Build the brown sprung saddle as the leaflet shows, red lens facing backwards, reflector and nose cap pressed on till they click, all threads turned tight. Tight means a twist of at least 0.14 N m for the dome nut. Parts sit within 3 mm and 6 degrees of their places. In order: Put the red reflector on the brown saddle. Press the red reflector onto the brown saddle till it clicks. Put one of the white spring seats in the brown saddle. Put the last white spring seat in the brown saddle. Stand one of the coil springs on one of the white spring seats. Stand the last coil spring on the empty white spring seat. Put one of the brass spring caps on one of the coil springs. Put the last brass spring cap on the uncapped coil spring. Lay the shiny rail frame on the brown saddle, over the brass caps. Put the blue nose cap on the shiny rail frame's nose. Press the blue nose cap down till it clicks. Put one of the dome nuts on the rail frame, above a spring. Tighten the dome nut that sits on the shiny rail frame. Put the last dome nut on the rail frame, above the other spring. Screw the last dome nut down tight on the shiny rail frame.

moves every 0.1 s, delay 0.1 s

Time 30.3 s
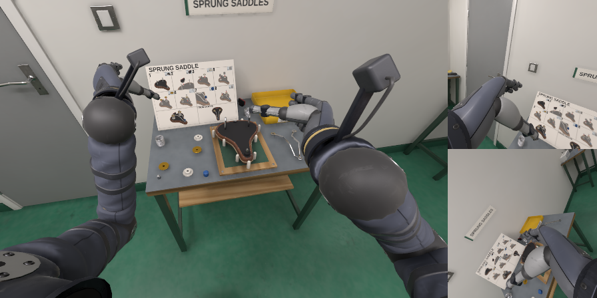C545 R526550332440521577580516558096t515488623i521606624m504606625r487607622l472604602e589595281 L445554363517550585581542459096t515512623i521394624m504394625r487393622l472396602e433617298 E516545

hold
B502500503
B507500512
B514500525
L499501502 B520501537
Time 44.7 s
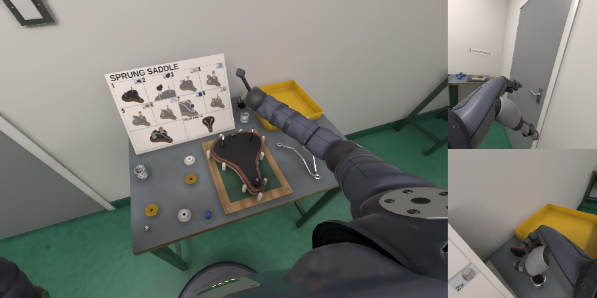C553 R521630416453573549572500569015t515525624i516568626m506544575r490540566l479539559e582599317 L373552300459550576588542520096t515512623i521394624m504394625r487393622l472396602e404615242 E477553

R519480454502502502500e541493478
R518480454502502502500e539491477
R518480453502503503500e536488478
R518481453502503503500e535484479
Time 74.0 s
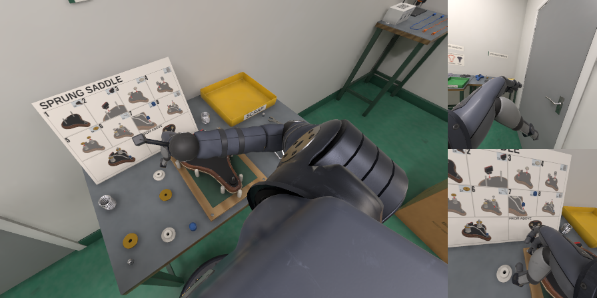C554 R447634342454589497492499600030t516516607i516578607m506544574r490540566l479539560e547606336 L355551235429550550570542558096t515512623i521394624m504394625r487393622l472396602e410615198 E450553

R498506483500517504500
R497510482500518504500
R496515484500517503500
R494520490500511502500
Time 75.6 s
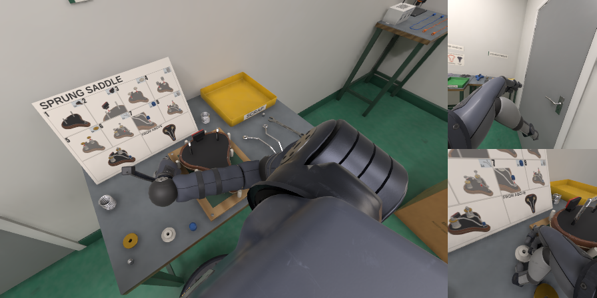C553 R440653334449585514526500597030t516516607i516578607m506544574r490540566l479539560e536620321 L355552235429550550570542558096t515512623i521394624m504394625r487393622l472396602e410615198 E450553

hold
Rt500503499i500496500
Rt500505499i500495500
Rt501505500
Rt501504500i501495500
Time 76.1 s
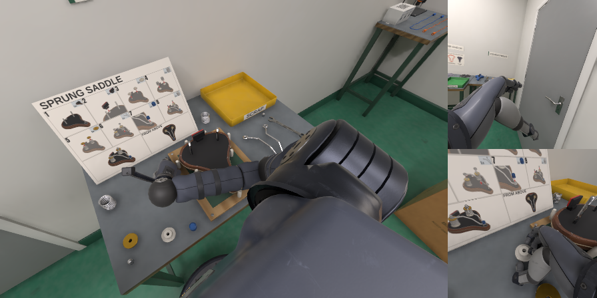C554 R439653334449585514526500597024t516519606i516574607m506544574r490540566l479539560e536620321 L355552235429550550570542558096t515512623i521394624m504394625r487393622l472396602e410615198 E450553

Ri501495500
Rt500501500i500498500
Rt500499500r500500499l500500499
R500501500t500501499i500498499m500500497r500500497l500500497
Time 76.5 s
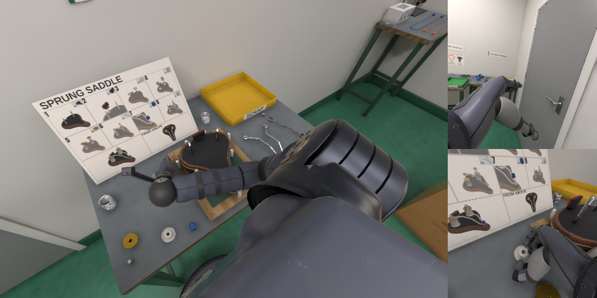C553 R440653334449585514526500597021t517521607i517571608m506544574r490540566l479539560e536620321 L355552235429550550570542558096t515512623i521394624m504394625r487393622l472396602e410615198 E450553

R500500500
R500494500t500504499i500496499m500500497r500500497l501500497
R500487500m500500497r500500497l501501498e497497506
R500481500m500500497l501501498
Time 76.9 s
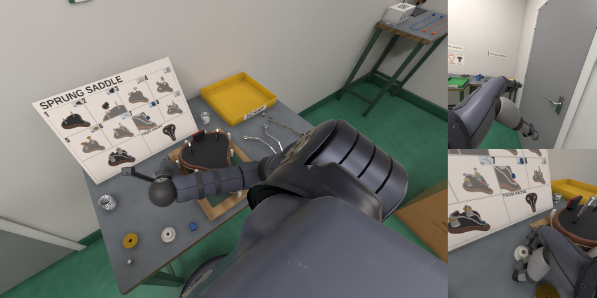C554 R440652334449585514526500597021t517521606i517571607m506544571r490540562l479539556e535620322 L355552235429550550570542558096t515512623i521394624m504394625r487393622l472396602e410615198 E450553

R500479500t500502500i500497500m500500497r500501498l500501498
R500486500
hold
hold
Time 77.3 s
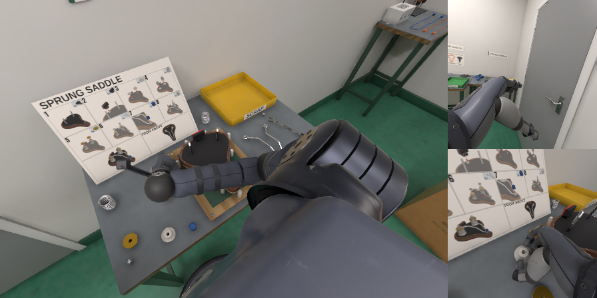C553 R440645334449585514526500597020t517522607i517571608m506544567r490541560l479540554e534619323 L355552235429550550570542558096t515512623i521394624m504394625r487393622l472396602e410615199 E450553

hold
R512491496500502500500
R525482492500504501500
R534476492501505501500e519497503
R536472496501506501500e519494506
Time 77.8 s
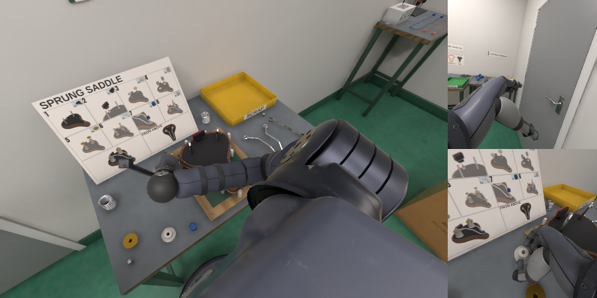C554 R447640332448584516530500595020t517522607i517571608m506544567r490541560l479540554e540618323 L355552235429550550570542558096t515512623i521394624m504394625r487393622l472396602e410615199 E450553

R535470505500507500500
R532468514500507500500i501497498
R528469522501507500500t500504499i501495498
R522470528501506500500m500500499r499501499
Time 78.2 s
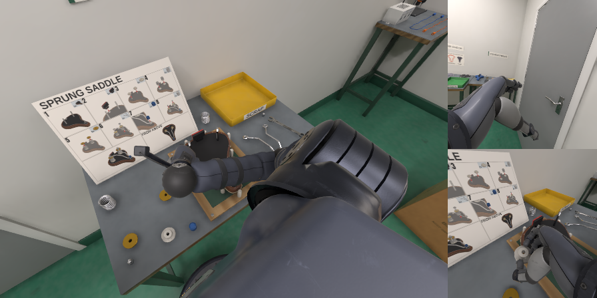C554 R461627335450584521539500592020t517522607i517571608m506544567r490541560l479540554e547614327 L355552235429550550570542558096t515512623i521394624m504394625r487393622l472396602e410615198 E450553

R517477530500505500500t500505498m500501498r499501498l500501499e511491508
R513486528500505500500t500503499i500496499e512493505
R510499519m501500500r500501500e514494503
R508509510501501500500m500499502r500500501l500499501
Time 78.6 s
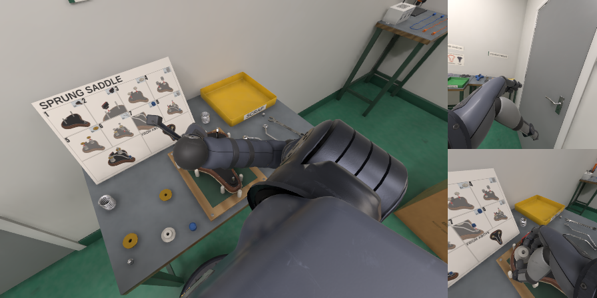C554 R468618347451583525546500589021t517522607i517571608m506545566r490542558l478541553e552611330 L355552235429550550570542558096t515512623i521394624m504394625r487393622l472396602e410615198 E450553

R505508504
hold
R500500500
hold
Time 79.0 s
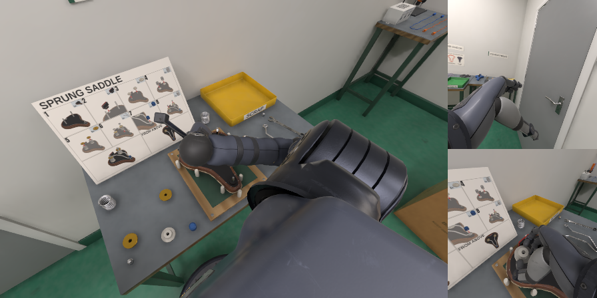C554 R470621349451583526546499589020t517522607i517571608m506544568r490542560l478540554e555610329 L355552235429550550570542558096t515512623i521394624m504394625r487393622l472396602e410615198 E450553

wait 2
R500504500
R499507500499500500500
R499509500
R500511500
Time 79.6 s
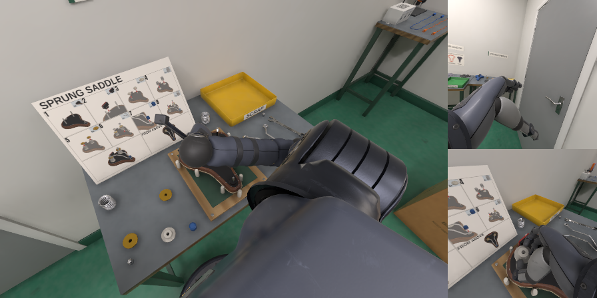C554 R470623349451584525546500589020t517522607i517571608m506544568r490542560l478540554e556610328 L355551235429550550570542558096t515512623i521394624m504394625r487393622l472396602e410615198 E450553

R501519500t500502499m500500501r500500501l501500501
R500526500i501497499e509501494
R500527500r500500501e508501494
R500524500m500500501r500500501e507502494
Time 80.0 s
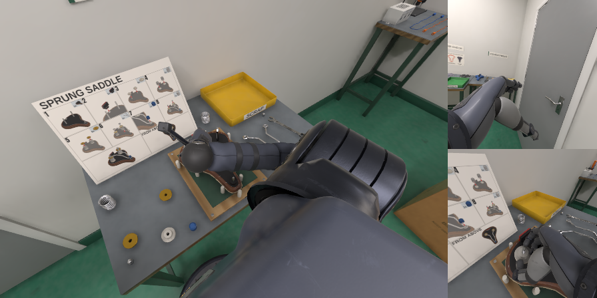C554 R470632349451584525546500589020t517522607i517571608m506544568r490542560l479540555e559611326 L355552235429550550570542558096t515512623i521394624m504394625r487393622l472396602e410615198 E450553

R500519499l500500501e505502495
R500513500e503501497
R500507500
Rm500500501r500499501
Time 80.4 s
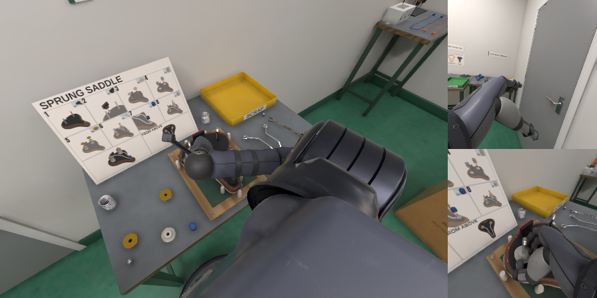C554 R470639349451583525546500589020t517522607i517571608m506544569r490542561l478540556e560612324 L355552235429550550570542558096t515512623i521394624m504394625r487393622l472396602e410615198 E450553

Ri500497499
hold
Rt500501499i500498499
Rt500501500i500499500
Rt500499500i500501500
Rt500497500i500502500
Rt499496500i500504500
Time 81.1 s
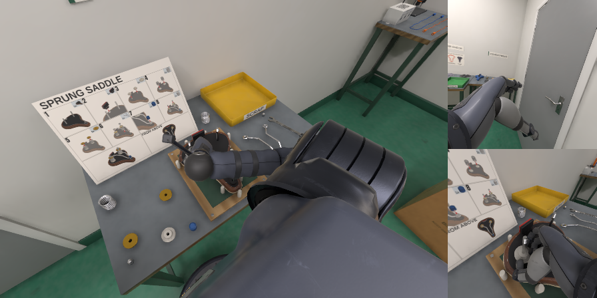C553 R470639349451584525546500589021t517521607i517571608m506544570r490541562l478540556e560612324 L355552235429550550570542558096t515512623i521394624m504394625r487393622l472396602e410615198 E450553

Rt499495500i499506500
Ri499505500m500500502r500500502l500500501
Rm500500503l500500502
Rm500500503r500500502
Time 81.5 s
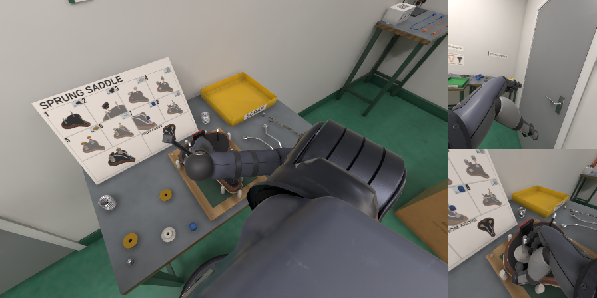C554 R470640349451584525546500589029t516516607i516577608m506543571r490540563l478540556e560612324 L355552235429550550570542558096t515512623i521394624m504394625r487393622l472396602e410615198 E450553

Rm500500502r500500502
R501498499l500500501
R506487497m500500501
R510475496500500501500r500500501
